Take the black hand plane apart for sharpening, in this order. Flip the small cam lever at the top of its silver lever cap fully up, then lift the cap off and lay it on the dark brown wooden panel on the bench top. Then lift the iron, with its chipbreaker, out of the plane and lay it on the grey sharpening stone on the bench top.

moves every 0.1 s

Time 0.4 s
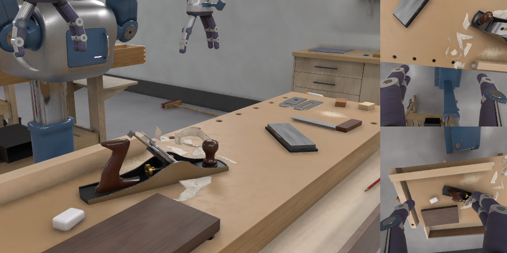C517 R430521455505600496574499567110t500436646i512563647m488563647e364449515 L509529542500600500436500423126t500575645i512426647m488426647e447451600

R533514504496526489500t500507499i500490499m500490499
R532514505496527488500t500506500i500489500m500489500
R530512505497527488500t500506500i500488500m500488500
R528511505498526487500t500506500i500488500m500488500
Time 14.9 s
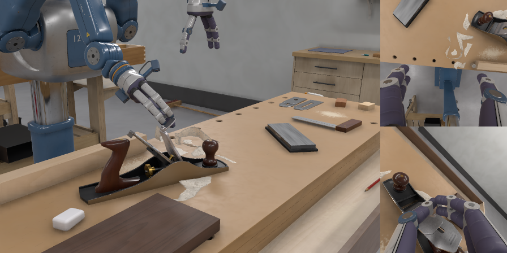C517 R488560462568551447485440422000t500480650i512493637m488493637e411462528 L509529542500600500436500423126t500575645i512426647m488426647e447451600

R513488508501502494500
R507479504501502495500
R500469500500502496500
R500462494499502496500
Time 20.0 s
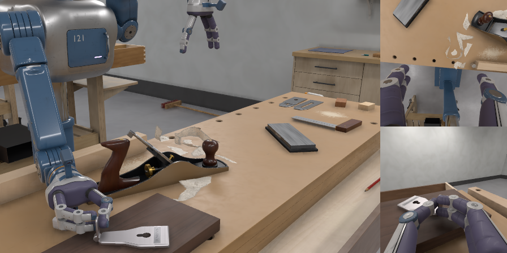C517 R459585391551508415414500448000t500483649i512496636m488493634e399514484 L509529542500600500436500423126t500575645i512426647m488426647e447451600

Rt500497500i500503501m500503501
Rt500495499i500504501m500505501
R497497500t500489497i500520507m500518507
Rt500493497i500519508m500521509
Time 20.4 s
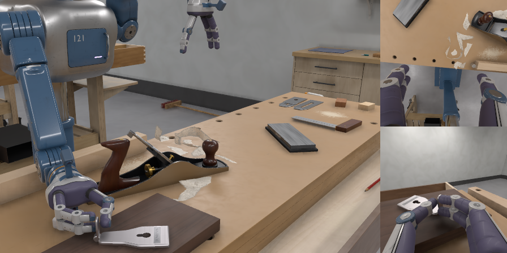C517 R459585391551509415414500448005t500477648i512502638m488498636e399513484 L509529542500600500436500423126t500575645i512426647m488426647e447451600

Rt500498498i500517508m500520510
Rt500502499i500510505m500514506
Rt500503499i500506502m500508503
Ri500504501m500505501
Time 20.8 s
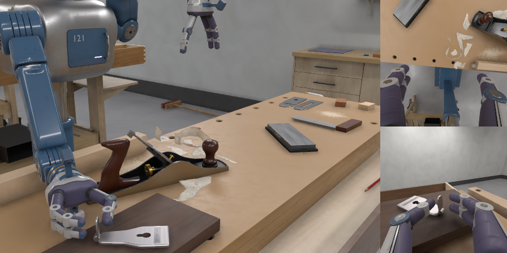C517 R459585391551509415414500448027t500475646i512519646m488519646e399513484 L509529542500600500436500423126t500575645i512426647m488426647e447451600

Rm500503501
Rt500501500
R497497502
R497494502
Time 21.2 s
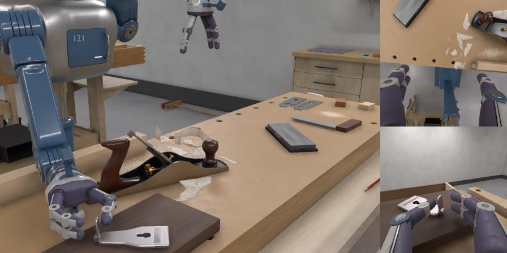C517 R459585391551509415414500448028t500477646i512521646m488522647e399513484 L509529542500600500436500423126t500575645i512426647m488426647e447451600

R495483504
R493471506
R495459510498499503500
R498453513496498506500
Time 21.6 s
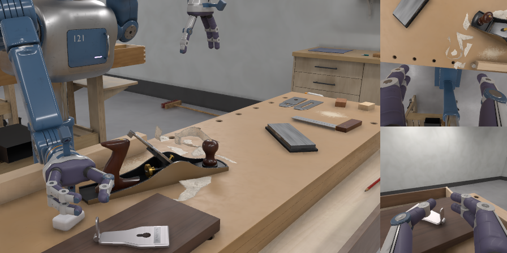C517 R459573394552509415415497448027t500477646i512521646m488522647e396503483 L509529542500600500436500423126t500575645i512426647m488426647e447451600

R503447518492496511500
R506446522490494516500
R508453526488492519500
R509463528487490521500
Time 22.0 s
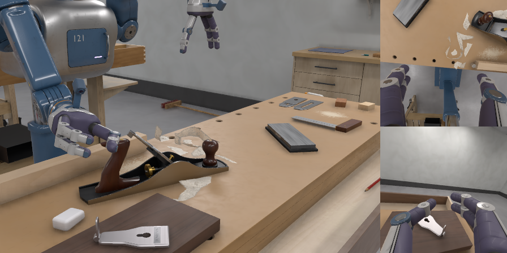C517 R463553404558510419424470442027t500477646i512521646m488522647e389484487 L509529542500600500436500423126t500575645i512426647m488426647e447451600

R509473529486490522500
R507479528486490522500
R506484528485490522500
R505485528485489522500
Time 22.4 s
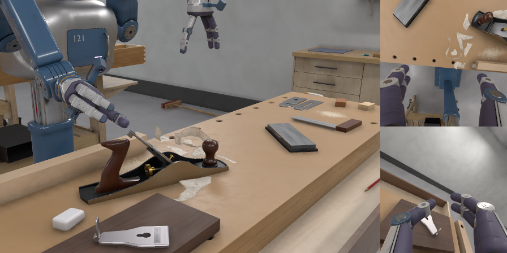C517 R467545415565514425447438442027t500477646i512521646m488522647e384474492 L509529542500600500436500423126t500575645i512426647m488426647e447451600

R504488528485489521500
R503488528484489521500
R502489529484489520500
R502489529484488519500
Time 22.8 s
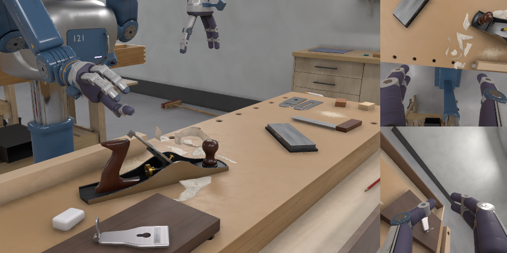C517 R470541427571519432477415453027t500477646i512521646m488522647e381467496 L509529542500600500436500423126t500575645i512426647m488426647e447451600

R500489529483488519500
R499490530483488519500
R498490530483488518500
R497492530482487518500
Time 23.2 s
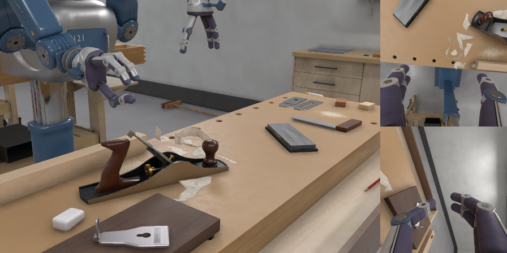C517 R470538438576523439505405470027t500477646i512521646m488522647e377461501 L509529542500600500436500423126t500575645i512426647m488426647e447451600

R496494530482487518500
R495498530483487517500
R493503530483487517500
R492508530483486518500
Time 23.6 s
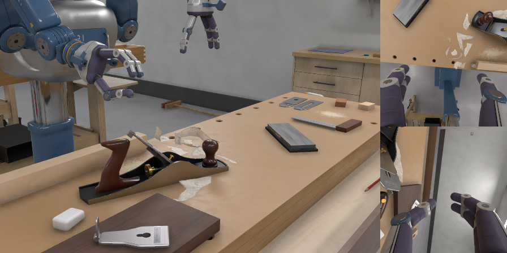C517 R470538451580529447532405497027t500477646i512521646m488522647e374456506 L509529542500600500436500423126t500575645i512426647m488426647e447451600

R490517531484486519500
R488525531487486518500
R486535531489486519500
R487541526491487517500
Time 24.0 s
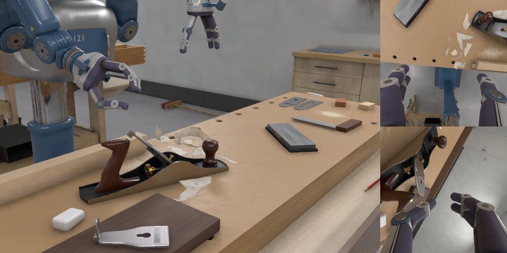C517 R466550465580543458556422526027t500477646i512521646m488522647e374455507 L509529542500600500436500423126t500575645i512426647m488426647e447451600

R491543519494490513500
R496539511497494508500
R501535504499497504500
R503531501
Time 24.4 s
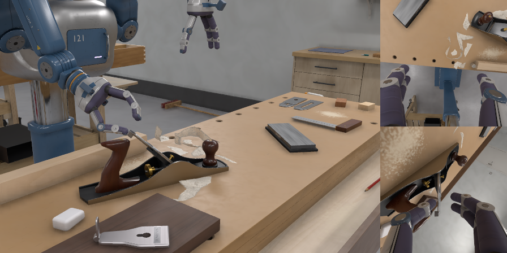C517 R466567469578550462562429534027t500477646i512521646m488522647e385461504 L509529542500600500436500423126t500575645i512426647m488426647e447451600

R502518500
hold
R497499501500500500500
hold
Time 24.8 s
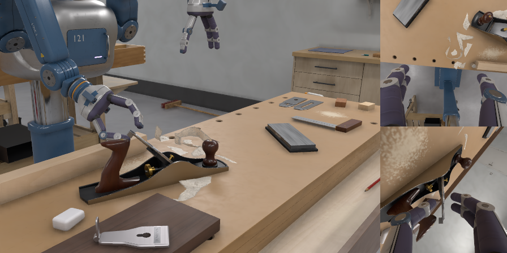C517 R466570469578550462562429534027t500477646i512521646m488522647e389465503 L509529542500600500436500423126t500575645i512426647m488426647e447451600

R498499500t500504500i500497500m500497500
R505503497t500506498i500496499m500495499
R511507495t500503500i500497500m500497500
R513509494t500507498i500495499m500495499
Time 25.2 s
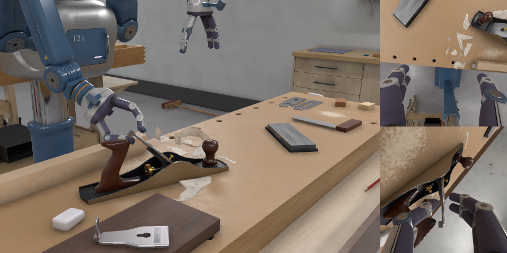C517 R469572467578550462562429534020t500481645i512518646m488518646e393466503 L509529542500600500436500423126t500575645i512426647m488426647e447451600

R511508495t500499501i500501501m500501501
R509506496i500501501m500501501
R507505496
R507505496
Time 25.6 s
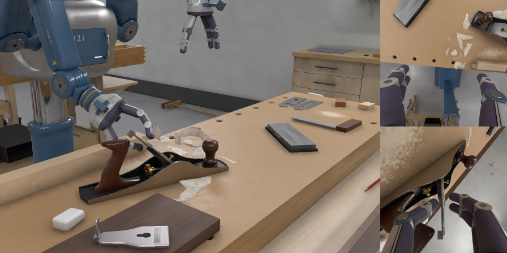C517 R474575465578550462562429534021t500481645i512519647m488518647e399469504 L509529542500600500436500423126t500575645i512426647m488426647e447451600

R507505497
hold
hold
hold
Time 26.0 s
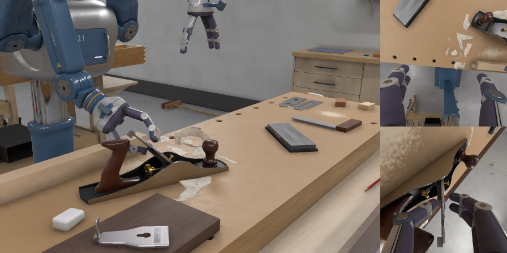C517 R476576464578550462562429534021t500481646i512519647m488519647e401471504 L509529542500600500436500423126t500575645i512426647m488426647e447451600

R498499501
Rt500505500i500495500m500494500
R499499501
Rt500505500i500495500m500494500
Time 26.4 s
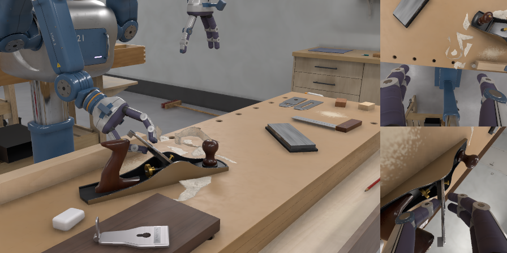C517 R476576464578550462562429534014t500484646i512515647m488514647e401471504 L509529542500600500436500423126t500575645i512426647m488426647e447451600

Rt500501500i500495500m500493500
Ri500495500m500494500
Ri500495500m500493500
Rt500500499i500494499m500494499
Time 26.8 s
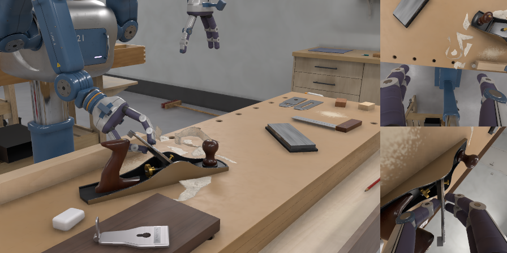C517 R476576464578550462562429534009t500483646i512511647m488509648e401471504 L509529542500600500436500423126t500575645i512426647m488426647e447451600

Ri500494500m500498499
Rt500502499i500499499m500497498
Rt500511496i500495497m500491496
Rt500521491i500487493m500483492
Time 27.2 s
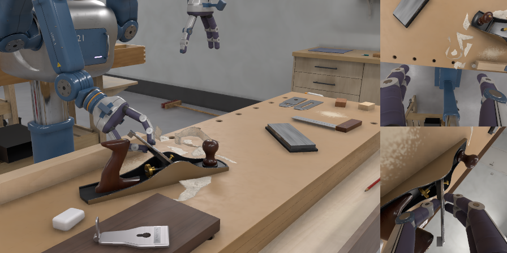C517 R476576464578550462562429534004t500487644i512508646m488508647e401471505 L509529542500600500436500423126t500575645i512426647m488426647e447451600

Rt500530484i500478488m500474486
R498500501t500528483i500476487m500473485
Ri500477487
hold
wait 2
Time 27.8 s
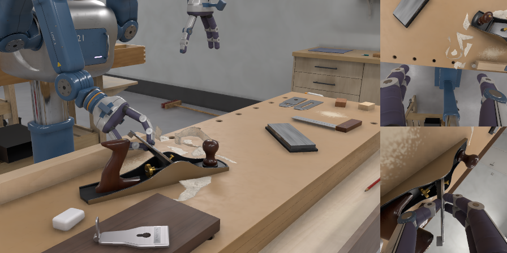C517 R476576464578550462562430535001t500489644i512507646m488507647e401470505 L509529542500600500436500423126t500575645i512426647m488426647e447451600

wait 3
R497499500
R496497500500500500500
R497495500499500501500
R498493501498500502500
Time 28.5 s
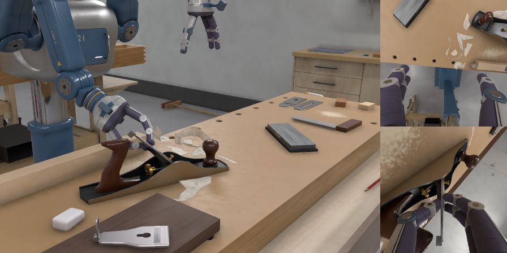C517 R476576464577551462563431535000t500489644i512507646m488506647e401470505 L509529542500600500436500423126t500575645i512426647m488426647e447451600

R500492502498500503500
R501491503497500504500
R502490504497500504500
R497499503501500498500i500480489m500478487 L498499504
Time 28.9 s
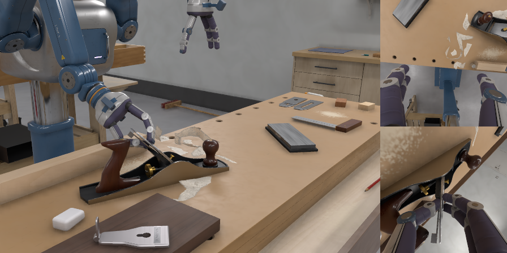C517 R476575464574554461567435537000t500488644i512505645m488504646e403467510 L509529541500600500436500423126t500575645i512426647m488426647e447451600

R495504502
L497500501
hold
hold
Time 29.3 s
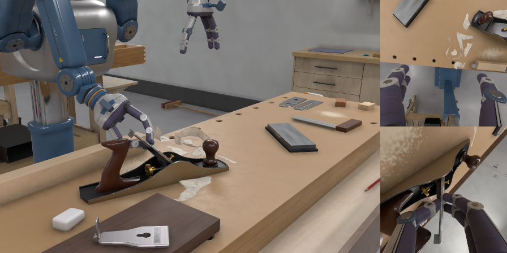C517 R476575464576553462565433536000t500489643i512506646m488505646e402468507 L509529542500600500436500423126t500575645i512426647m488426647e447451600

hold
R500497501499500501500
R502496499
R502496498t500523487i500482490m500480489
